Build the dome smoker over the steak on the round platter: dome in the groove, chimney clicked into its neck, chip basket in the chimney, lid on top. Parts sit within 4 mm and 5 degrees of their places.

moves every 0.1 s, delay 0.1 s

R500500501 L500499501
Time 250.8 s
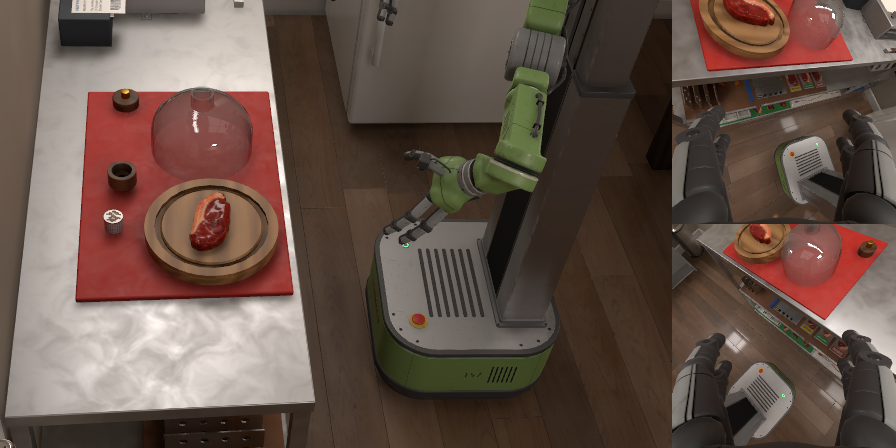C547 R542799685466577446425512565126t518426647i518574647m482574647r482426647e633781725 L563813563445573540523467592126t518574647i518426647m482426647r482574647e616770612

B501502500
B503509500
B507518500
L500502497 B511528500
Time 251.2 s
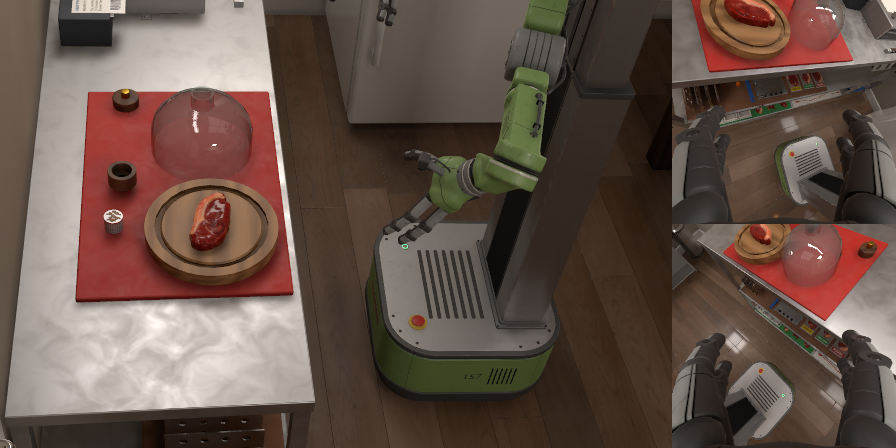C547 R541799682466577446425512565126t518426647i518574647m482574647r482426647e632781721 L562812561445573540523468592126t518574647i518426647m482426647r482574647e615770609

B514536500
R499500494 B516543500
B518549500
B521555500
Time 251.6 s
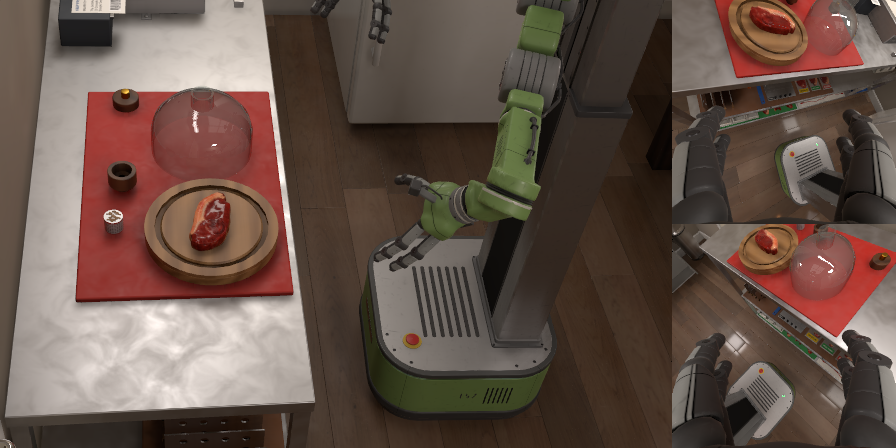C547 R535799663466577446425512565126t518426647i518574647m482574647r482426647e627781703 L557813541445573540523467592126t518574647i518426647m482426647r482574647e610770590

B522558500
B523560500
B523561500
B523561500
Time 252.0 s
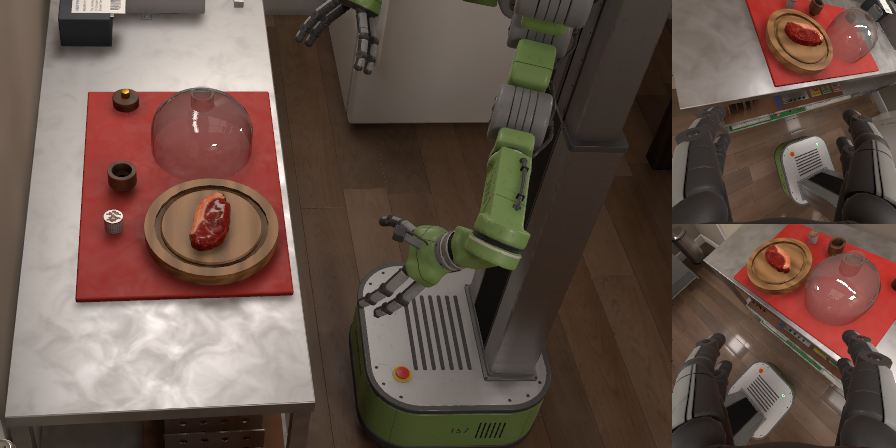C547 R528799637466577446425512565126t518426647i518574647m482574647r482426647e619781677 L549813515445573540523467592126t518574647i518426647m482426647r482574647e602770564

B522559500
B521555500
B519551500
B517545500
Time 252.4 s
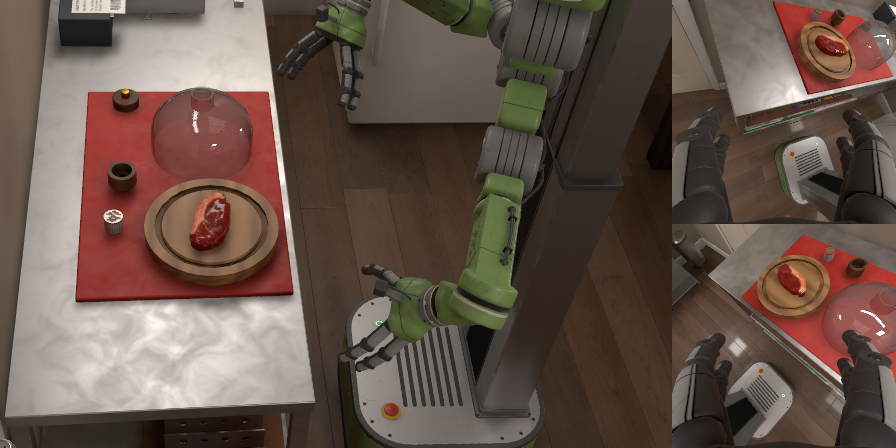C547 R520799611466578447425512565126t518426647i518574647m482574647r482426647e612781652 L542813489445573540523467592126t518574647i518426647m482426647r482574647e595770540

B514538500
B511530500
B508521500
B505512500
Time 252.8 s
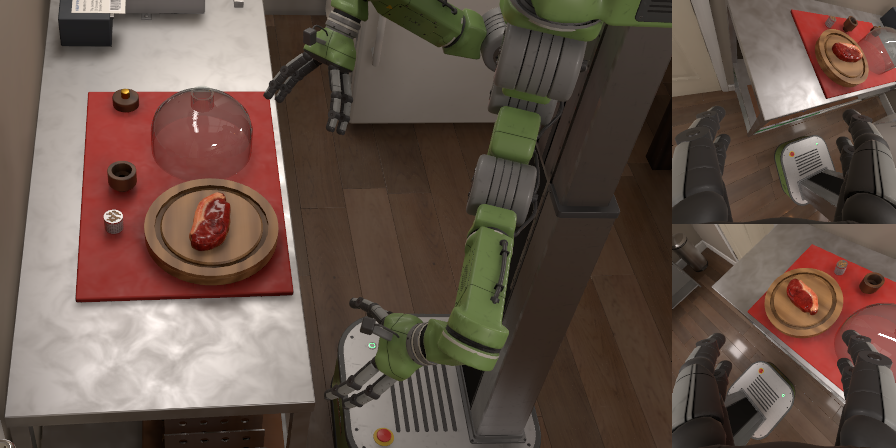C547 R516799597466578447425512565126t518426647i518574647m482574647r482426647e608781638 L538813475445573540523467591126t518574647i518426647m482426647r482574647e591770526

hold
hold
hold
hold
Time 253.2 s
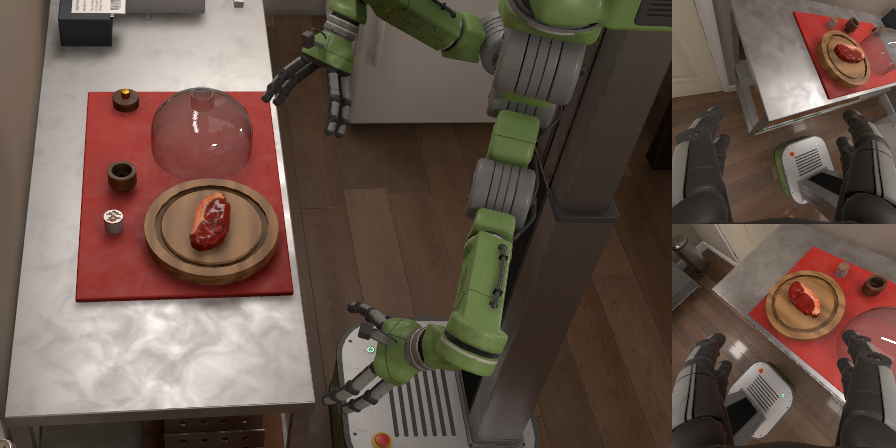C547 R516799597466577446425512565126t518426647i518574647m482574647r482426647e607781637 L537813476445573540523467592126t518574647i518426647m482426647r482574647e591770525

hold
hold
hold
hold
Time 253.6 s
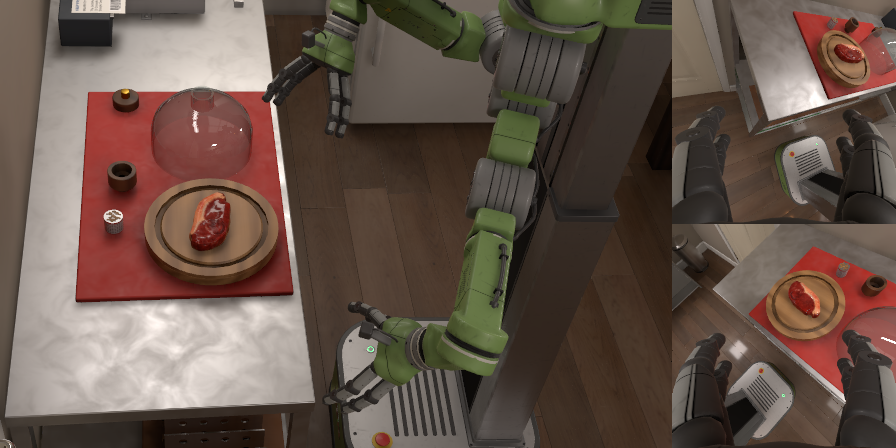C547 R516799596466578446425512565126t518426647i518574647m482574647r482426647e607781637 L537813475445573540523467592126t518574647i518426647m482426647r482574647e591770524

hold
R494501503500502500500t500502500i500499500m500499500r500501500
R484502505501504500500t500507500i500493500m500493500r500507500
R471503507502508499500t500512500i500488500m500488500r500512500
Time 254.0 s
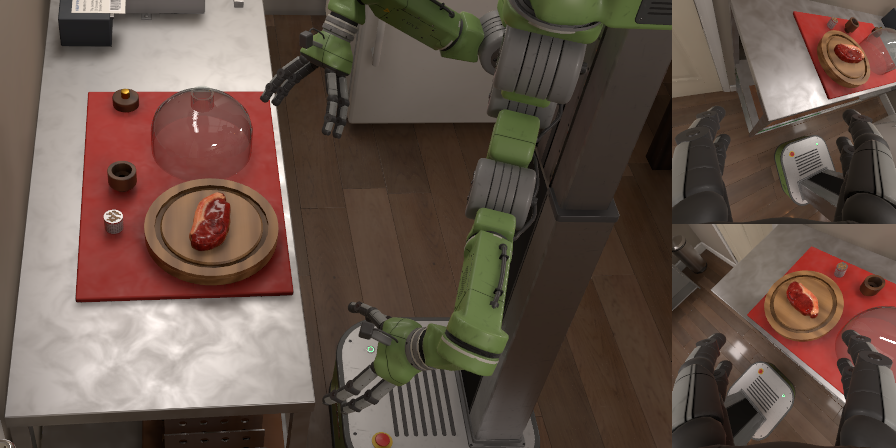C547 R513799598465578448426512567126t518429647i518571647m482571647r482429647e605781637 L538813475445573540523467592126t518574647i518426647m482426647r482574647e591770524

R460505510503512498500t500511500i500489500m500489500r500511500
R454507513504515498500t500508499i500490499m500490499r500510499
R452507516504516498500t500505500i500489500m500489500r500511500
R455506519505517498500t500505500i500489500m500489500r500511500
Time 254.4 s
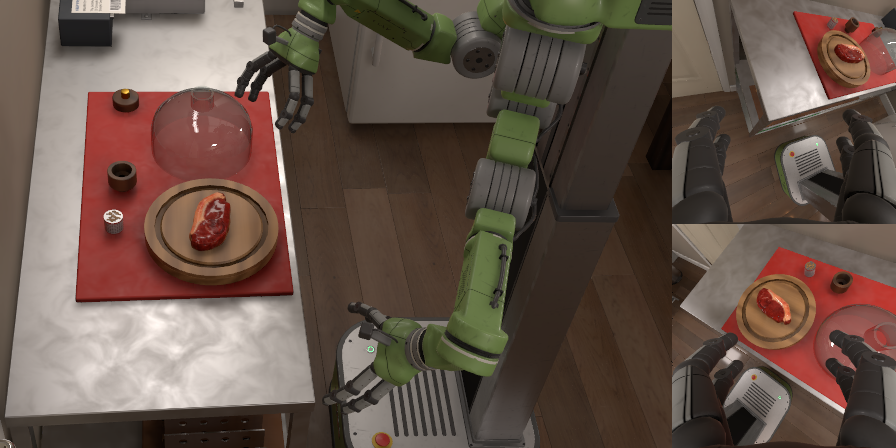C547 R494802603459582459441511580098t518442647i518556647m482556647r482444647e590782635 L537813475445573540523467592126t518574647i518426647m482426647r482574647e591770525

R458506521505518498500t500506500i500488500m500488500r500512500
R463506522505518499500t500507500i500489500m500489500r500511500
R467506523505518499500t500508500i500489500m500489500r500511500
R472505524505518498500t500509500i500489500m500489500r500511500
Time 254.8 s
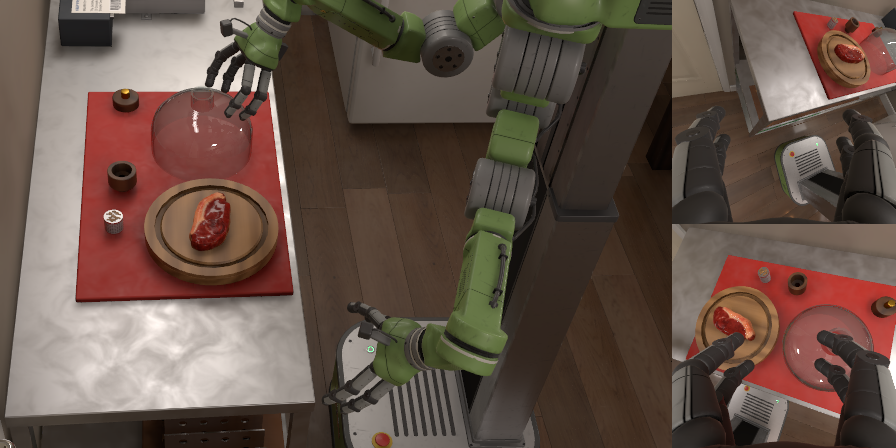C547 R478805614454585476464507593076t518450647i518542647m482542647r482458647e577782634 L537813475445573540523467592126t518574647i518426647m482426647r482574647e591770525

R477505525505518498500t500509500i500495500m500495500r500505500e481500498
R483504524505516499500t500509500i500495500m500495500r500505500e486501498
R488503521504514499500t500509500e490500499
R493502516503511499500t500508499i500485497m500485497r500515497e493499499
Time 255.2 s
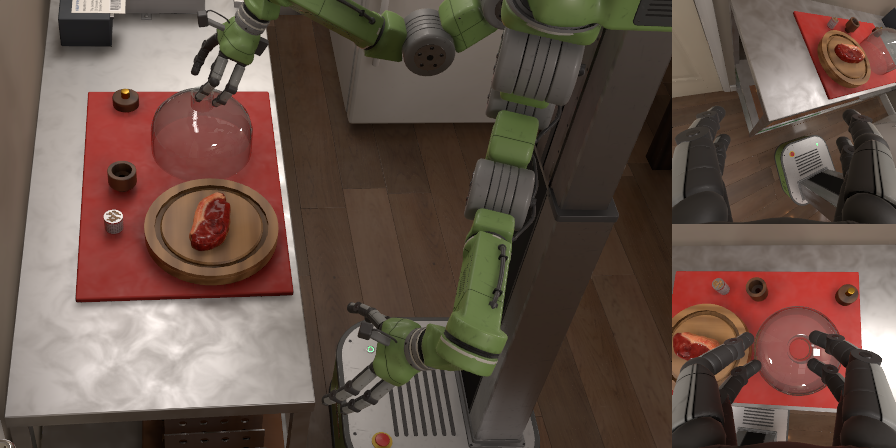C547 R470807624453588492487502599057t518462647i518535647m482535647r482465647e570781634 L537813475445573540523467592126t518574647i518426647m482426647r482574647e591770524

R497502511502507499500t500501500i500499500m500499500r500501500e497500500
Rt500501500e499500500
R501500502
R501500501
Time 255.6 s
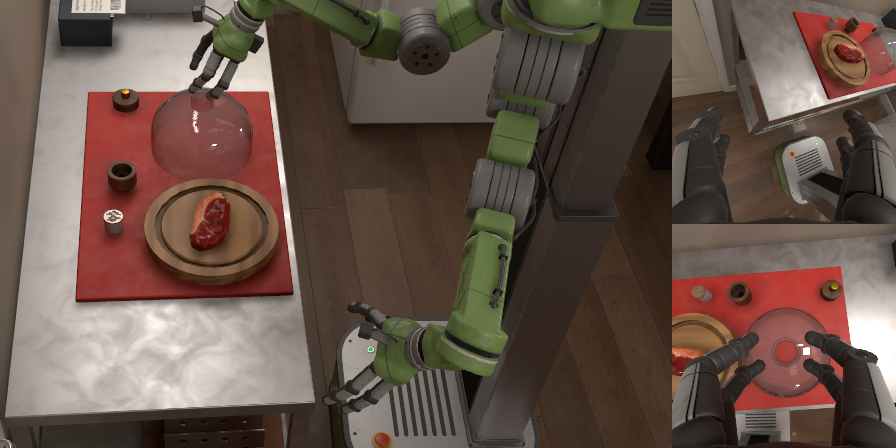C547 R469808627453588497493500600052t518465646i518533647m482533647r482467647e569781634 L537813475445573540523467592126t518574647i518426647m482426647r482574647e591770524

hold
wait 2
R502499501
R502498501
hold
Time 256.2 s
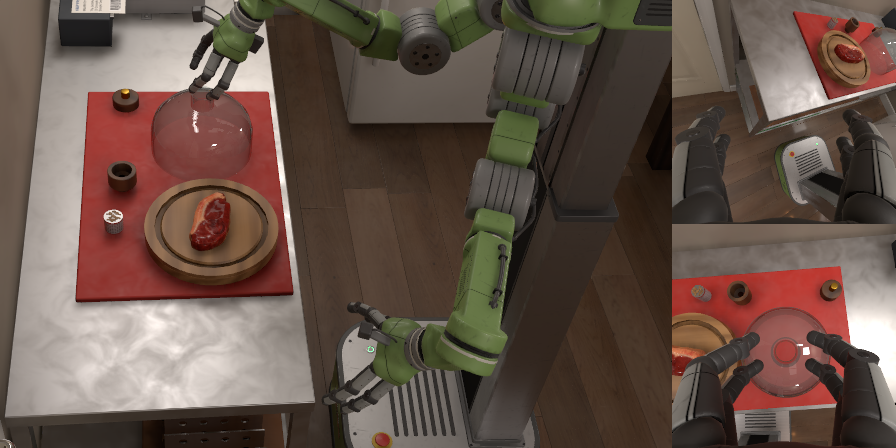C547 R469808627453588497493500600052t518466646i518534647m482534647r482466647e569781634 L537813475445573540523467592126t518574647i518426647m482426647r482574647e591770524

hold
R501500501
hold
R501502501
R501507501
R501514501
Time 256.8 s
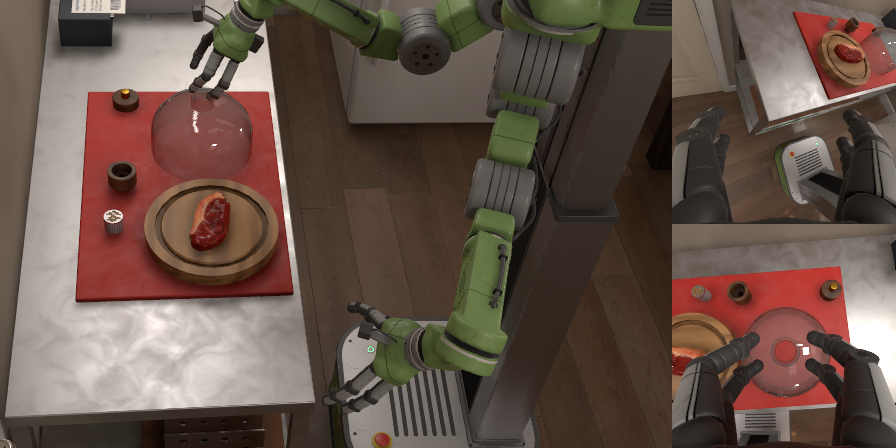C547 R469809627454588497493500600052t518466646i518534647m482534647r482466647e570782634 L537813475445573540523467592126t518574647i518426647m482426647r482574647e591770524

R501520501
R501520501
R501514501
R501509501t500505500i500494500m500494500r500506500
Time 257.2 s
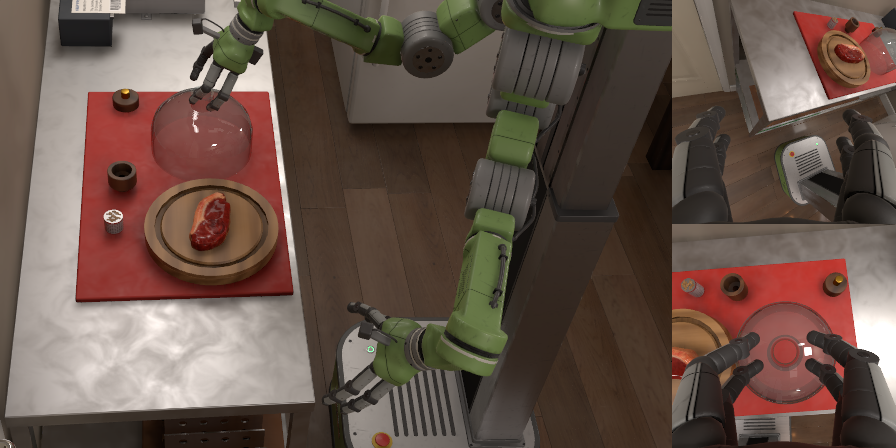C547 R469817627454589497493500600052t518466646i518534647m482534647r482466647e571784634 L537813475445573540523467592126t518574647i518426647m482426647r482574647e591770524

R501505501t500511500i500488500m500488500r500512500
R501502500t500512500i500488500m500488500r500512500
Rt500512500i500488500m500488500r500512500
Rt500502499i500495498m500494498r500505498
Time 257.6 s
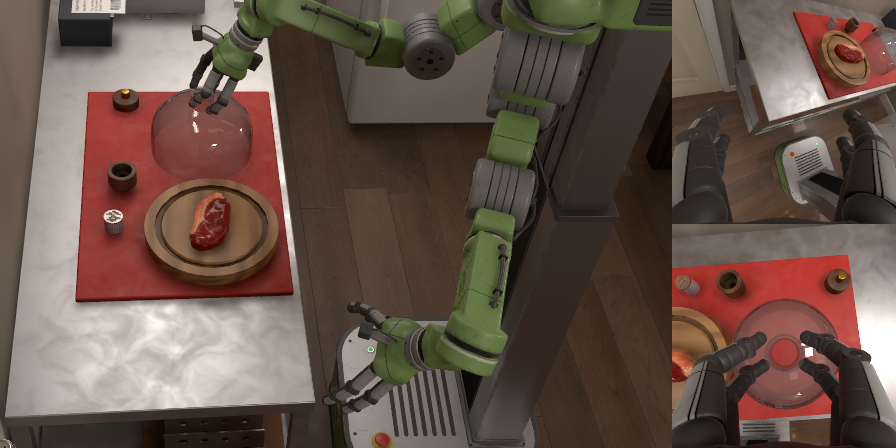C547 R469819627453588497493500600030t518477647i518524647m482524647r482476647e572784634 L537813475445573540523467592126t518574647i518426647m482426647r482574647e591770524

Rt500509496i500483493m500482493r500518493
Rt500519491i500470485m500469485r500531485
Rt500524489i500465481m500464481r500538480
Rt500522490
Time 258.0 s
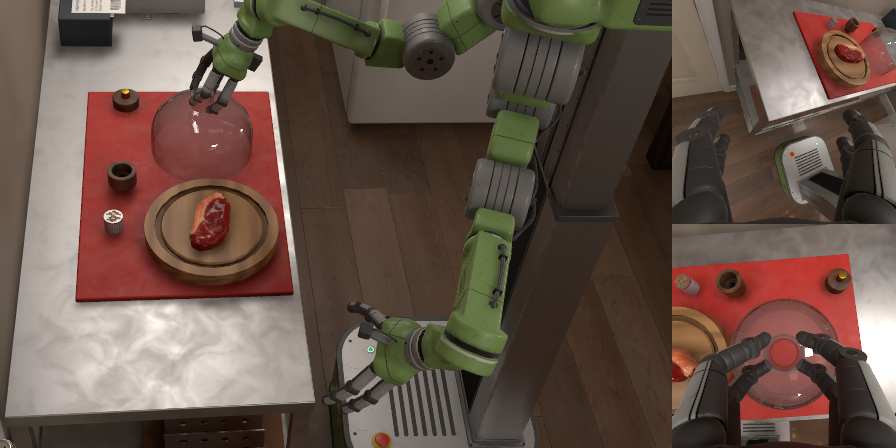C547 R469819627454589497493500600024t519480645i518520646m482521646r482478646e572784634 L537813475445573540523467592126t518574647i518426647m482426647r482574647e591770524

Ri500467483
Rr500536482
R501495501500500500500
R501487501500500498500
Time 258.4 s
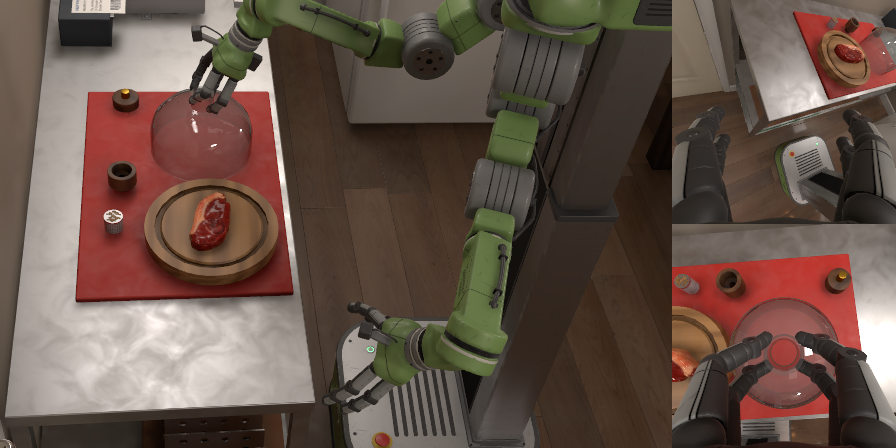C547 R469819627454589497493500600023t519481645i518520645m482521646r482478646e571784634 L537813475445573540523467592126t518574647i518426647m482426647r482574647e591770524

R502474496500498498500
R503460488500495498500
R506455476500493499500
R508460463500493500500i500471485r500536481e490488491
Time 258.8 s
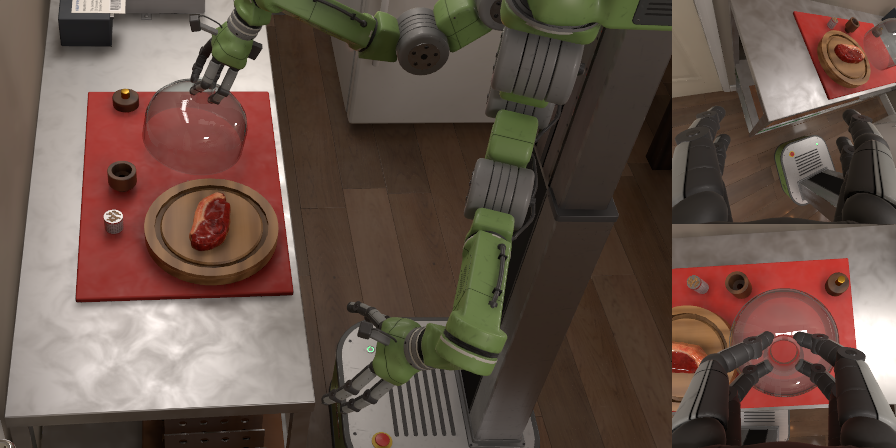C547 R469807624458590495488500599018t520483644i518517644m482520646r482479646e567779633 L537813475445573540523467592126t518574647i518426647m482426647r482574647e591770525

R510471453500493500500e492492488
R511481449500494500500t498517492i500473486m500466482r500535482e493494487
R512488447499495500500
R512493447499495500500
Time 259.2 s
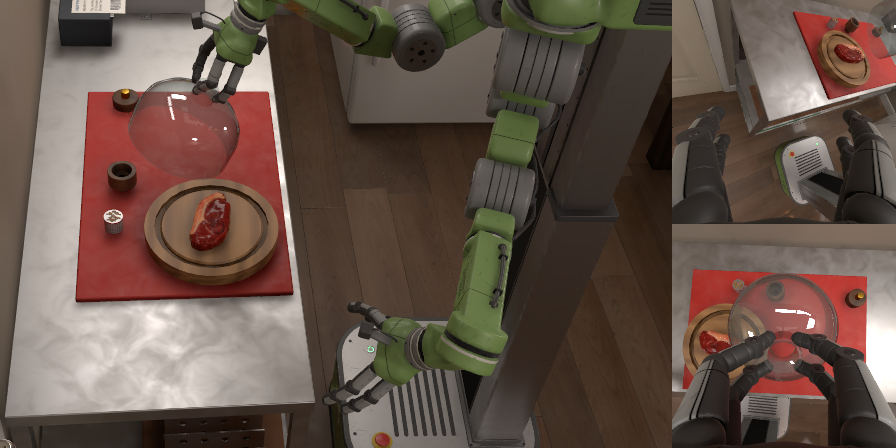C547 R473797603459591492479499598016t520484644i518516644m482519645r482479646e564776628 L537813475445573540523467592126t518574647i518426647m482426647r482574647e591770525

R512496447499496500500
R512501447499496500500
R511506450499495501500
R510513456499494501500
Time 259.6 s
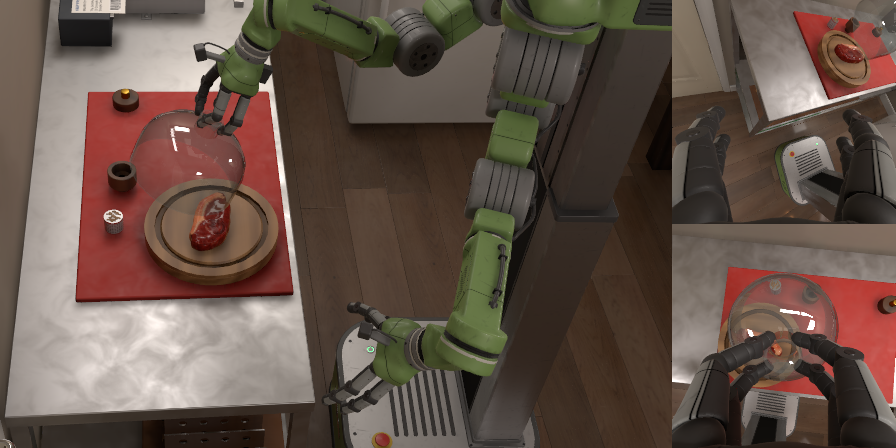C547 R476797580460591489473500596016t520484644i518516644m482519645r482479646e562774620 L537813475445573540523467592126t518574647i518426647m482426647r482574647e591770525

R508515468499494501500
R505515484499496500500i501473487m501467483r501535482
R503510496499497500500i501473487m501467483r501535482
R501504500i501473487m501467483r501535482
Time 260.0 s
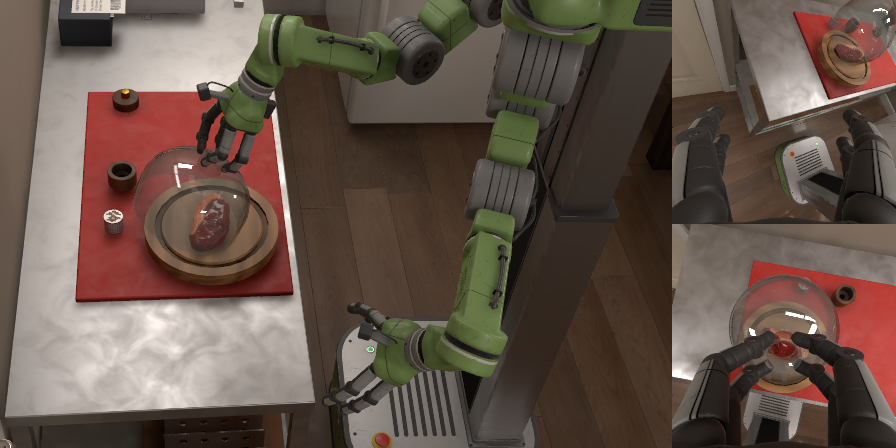C547 R478804568460591487467499594016t520484644i518516644m482519645r482479646e562775618 L537813475445573540523467592126t518574647i518426647m482426647r482574647e591770525

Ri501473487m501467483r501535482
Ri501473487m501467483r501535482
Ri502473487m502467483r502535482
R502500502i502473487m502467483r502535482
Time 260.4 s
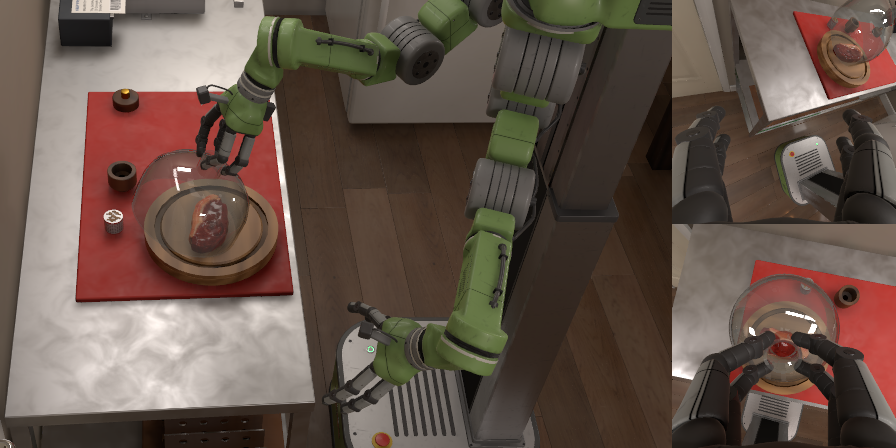C547 R478803568460591486466500594016t520484644i518516644m482519645r482479646e562775618 L537813475445573540523467592126t518574647i518426647m482426647r482574647e591770525

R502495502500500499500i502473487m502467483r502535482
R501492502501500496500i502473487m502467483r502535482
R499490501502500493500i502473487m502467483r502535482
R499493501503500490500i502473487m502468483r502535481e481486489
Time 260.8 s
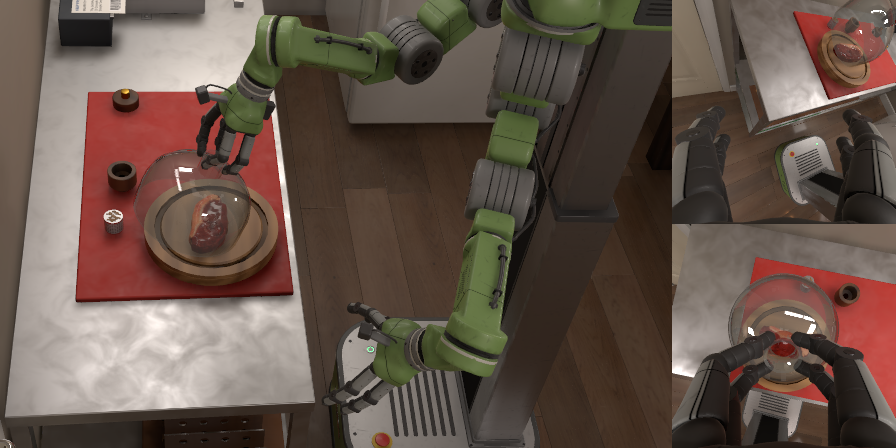C547 R478802568464593487466500594016t520484644i518516644m482519645r482479646e559772616 L537813475445573540523467592126t518574647i518426647m482426647r482574647e591770525

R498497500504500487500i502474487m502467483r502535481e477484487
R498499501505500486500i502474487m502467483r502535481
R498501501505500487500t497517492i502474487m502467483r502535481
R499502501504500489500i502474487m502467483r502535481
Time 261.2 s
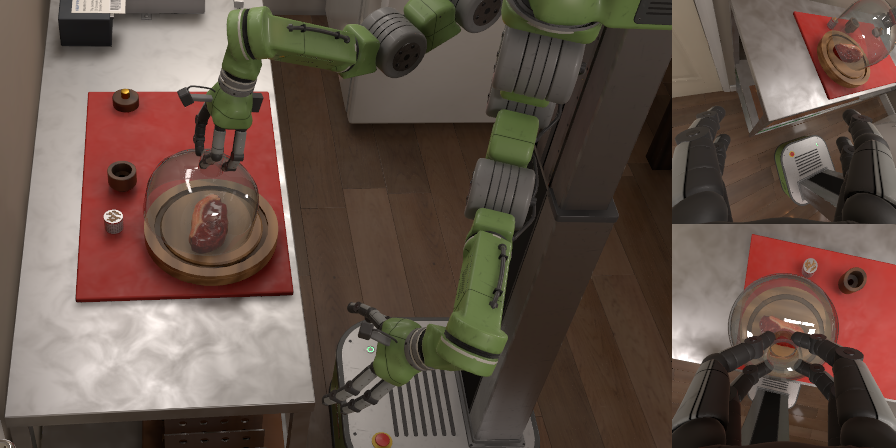C547 R478802568483598493466501594016t520484644i518516644m482519645r482479646e549765611 L537813475445573540523467592126t518574647i518426647m482426647r482574647e591770525

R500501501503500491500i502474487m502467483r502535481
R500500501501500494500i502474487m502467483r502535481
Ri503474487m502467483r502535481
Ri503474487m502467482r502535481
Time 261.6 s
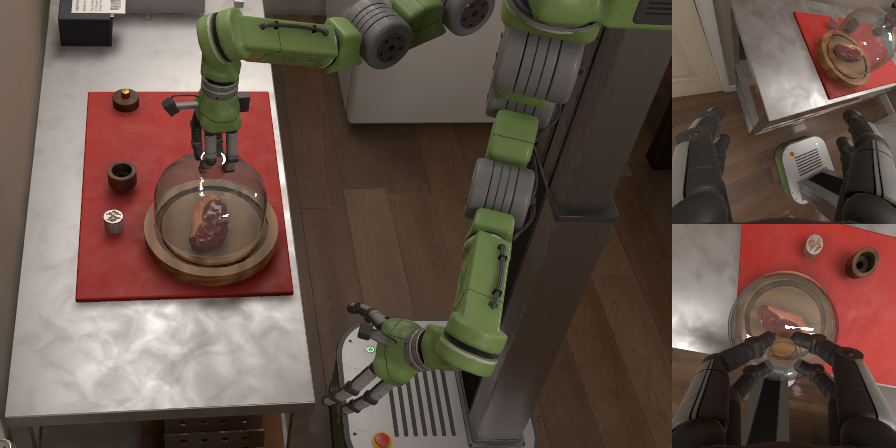C547 R477804568495600496466502594016t520484644i518516644m482519645r482479646e544760609 L537813475445573540523467592126t518574647i518426647m482426647r482574647e591770525

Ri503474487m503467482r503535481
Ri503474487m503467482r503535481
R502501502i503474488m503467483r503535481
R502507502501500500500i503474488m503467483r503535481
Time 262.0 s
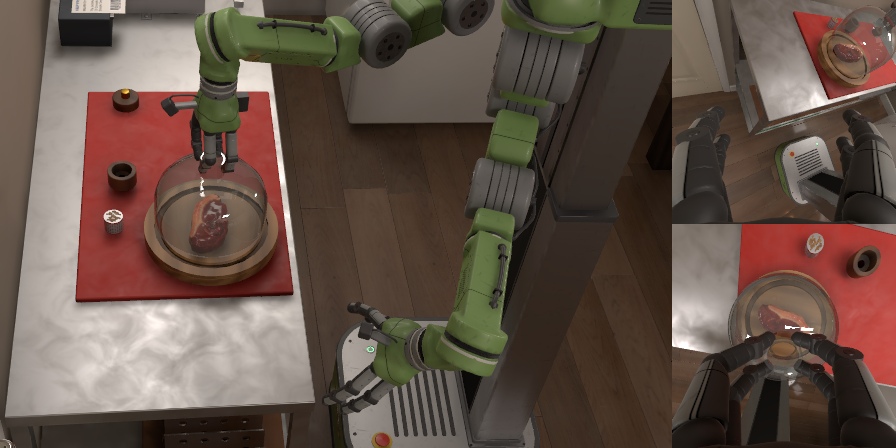C547 R477804568495600496466502594016t520484644i518516644m482519645r482479646e545761610 L537813475445573540523467592126t518574647i518426647m482426647r482574647e591770525

R501512502502500500500i503474488m503467483r503535481
R501513501i503474487m503467482r503535481
R501512501501500500500i503474487m503467482r503535481
R502510501i503474488m503467483r503535481
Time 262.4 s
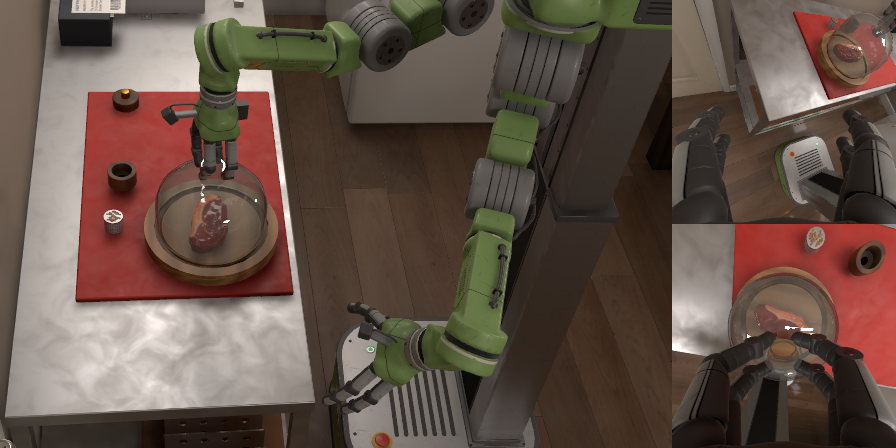C547 R477809568495600498466500594016t520484644i518516644m482519645r482479646e545763609 L537813475445573540523467592126t518574647i518426647m482426647r482574647e591770525

R501506501i503474488m503467483r503535481
Ri503474488m503467483r503535481
Ri503474488m503467483r503535481
Ri503474487m503467482r503536480
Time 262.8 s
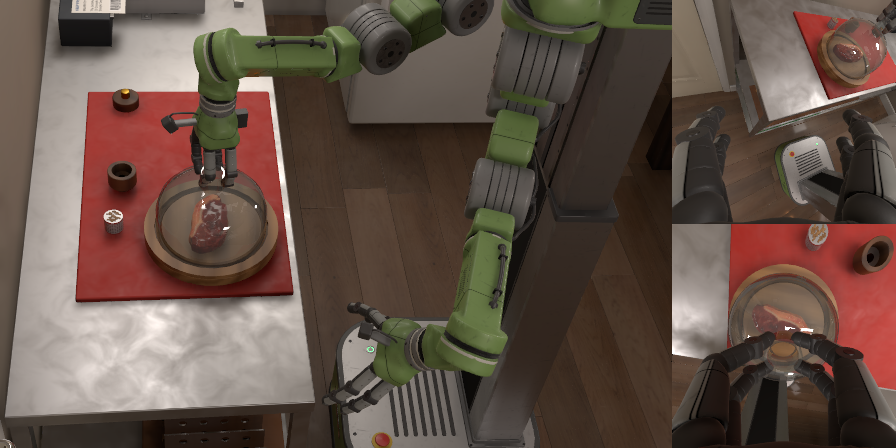C547 R477812568495600499466500594016t520484644i518516644m482519645r482479645e545764609 L537813475445573540523467592126t518574647i518426647m482426647r482574647e591770525

Ri503474487m503467482r503536480
R502500502t499509496i502486495m502482493r502519492
R502499502t500499500i500499500m500499500r500501500
R501498502i500501500m500501500r500499500
Rt500499500i500501500m500502500r500499500
Rt499499500i500502500m500502500r500499500
R501499501t499498500i500502500m500502500r500499500
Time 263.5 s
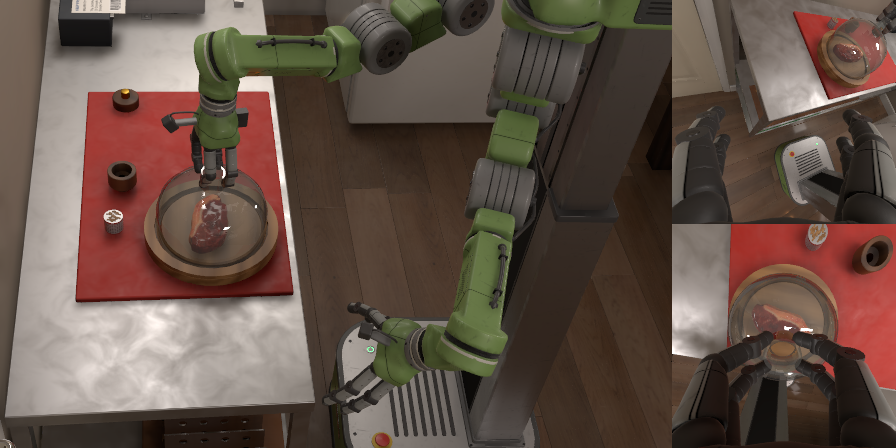C547 R478812568495600499466500594022t520481645i518518645m482522646r482476646e545764609 L537813475445573540523467592126t518574647i518426647m482426647r482574647e591770525

Rt499489501i500512501m500509500r500492500
Rt499482501i500520501m500516500r500485500
Rt499485501i500516501m500513500r500488500
Rt499494500i500507500m500507500r500495500
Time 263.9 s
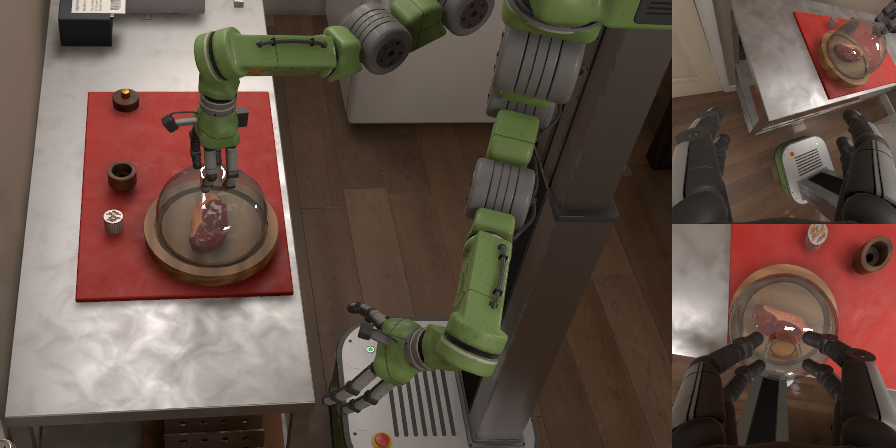C547 R478812568495600498466500594054t519465646i518535646m482535646r482464646e545764609 L537813475445573540523467592126t518574647i518426647m482426647r482574647e591770525

Rt500500501i500501500
R501495501t500495500i500505500m500506500r500495500
R501486501t500494500i500506500
R499477503499501503500t500495500
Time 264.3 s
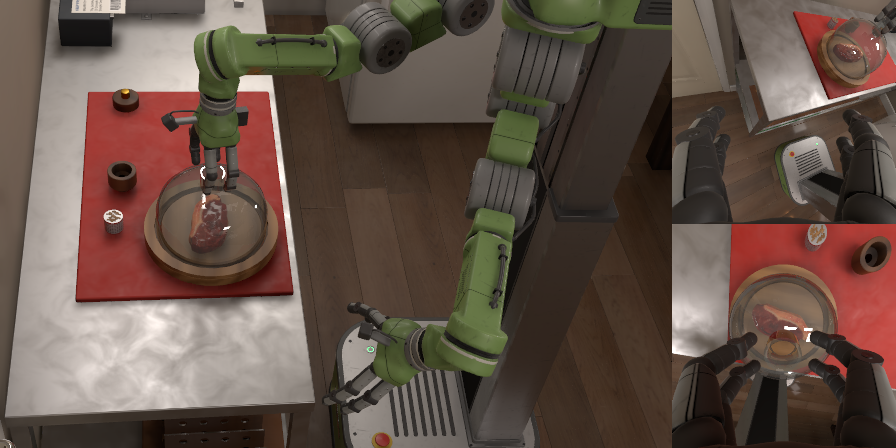C547 R478809568495600498466500594064t518460646i518539646m482540646r482460646e545763609 L537813475445573540523467592126t518574647i518426647m482426647r482574647e591770525

R494469507498502507500
R483475515497502510500
R469490524496502511500
R460506530496502510500
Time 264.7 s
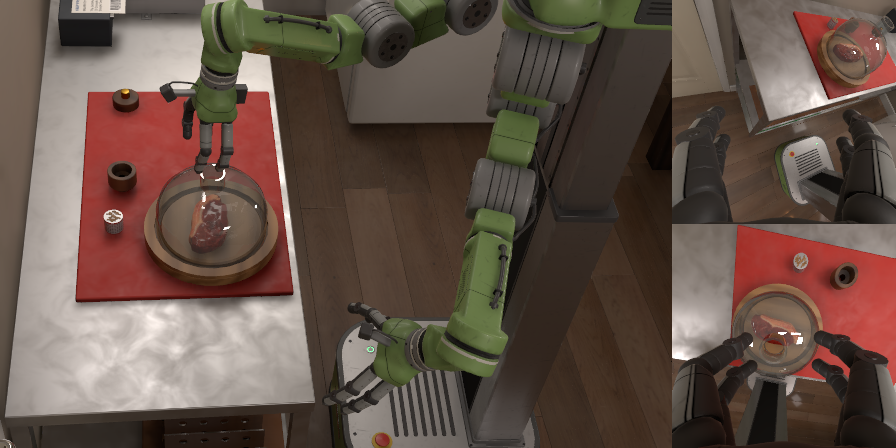C547 R470800574482598495469499595068t518458646i518542646m482542646r482459646e545763612 L538813475445573540523467592126t518574647i518426647m482426647r482574647e591770525

R457515532497502509500
R457521532497502509500
R459524531497502509500
R462529529497502510500
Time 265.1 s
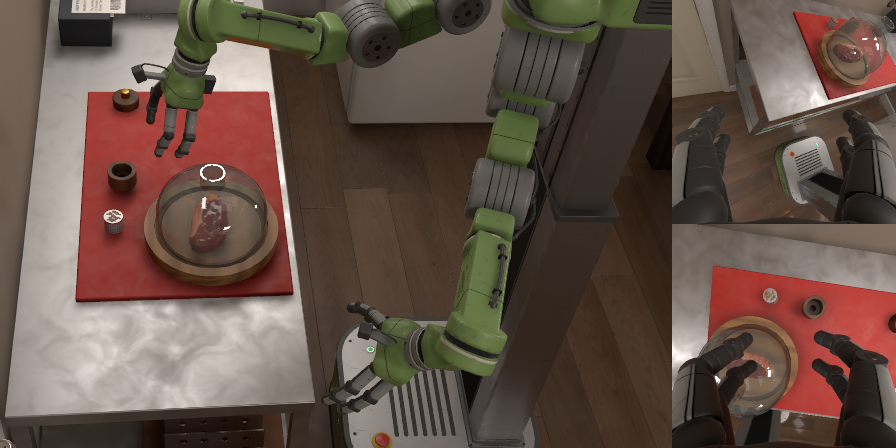C547 R452809587471595492472500596068t518458646i518542646m482542646r482459646e540768618 L537813475445573540523467592126t518574647i518426647m482426647r482574647e591770525

R466535526497502511500
R474541521497502511500
R482544515497502511500
R490540509497502510500e511523507 Le500499500
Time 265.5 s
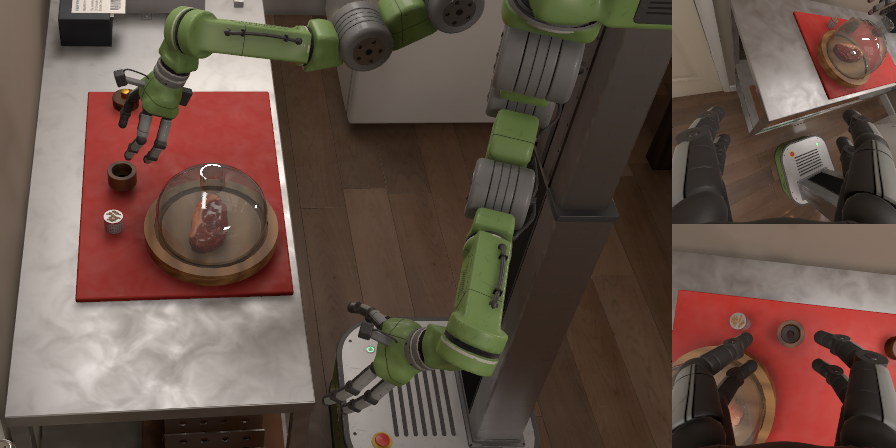C547 R439825596457590489475500597068t518458646i518542646m482542646r482459646e541775623 L537813475445573540523467592126t518574647i518426647m482426647r482574647e591770525

R497529504498501507500
R501517502499500504500
R501506501499500502500
hold
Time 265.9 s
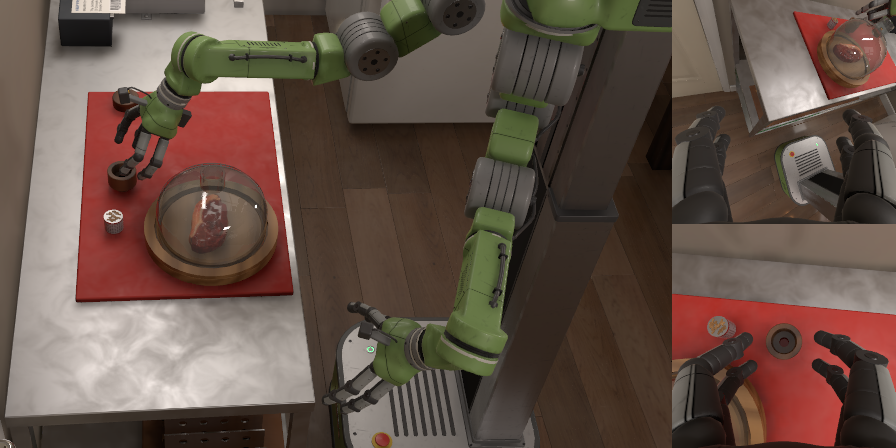C547 R438834597451587488475500597068t518458646i518542646m482542646r482459646e544780624 L537813475445573540523467592126t518574647i518426647m482426647r482574647e591769525

hold
hold
R501505500
R501511500
R501517501
